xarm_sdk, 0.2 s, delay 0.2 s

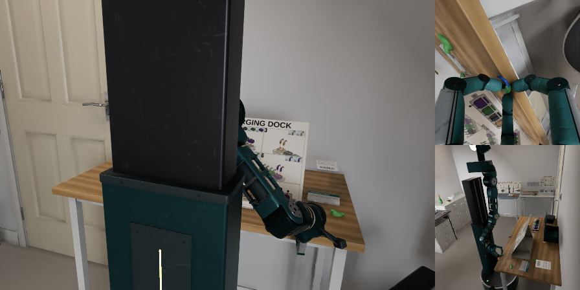R 198 -223 0, 70 10 -71, -47 81 -35, 19, tips 0 -19 137, 15 9 137, -15 9 137. Base. Camera -565 -222 446, 92 29 -27, 31 -95 3
arm.set_servo_cartesian([198.3, -223.1, -0.4, -153.4, 37.8, -133.0])
arm.set_gripper_position(111)
arm.move_thumb(0.0, -19.1, 136.7)
arm.move_index(14.9, 8.6, 136.7)
arm.move_middle(-15.1, 8.7, 136.8)
base.move(0.0, 0.0, 0.0)

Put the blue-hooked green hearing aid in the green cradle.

arm.set_servo_cartesian([198.1, -223.0, -0.1, -153.4, 37.8, -133.0])
arm.set_gripper_position(0)
arm.move_thumb(0.0, -16.4, 136.1)
arm.move_index(9.9, 5.5, 136.4)
arm.move_middle(-12.2, 7.4, 136.3)
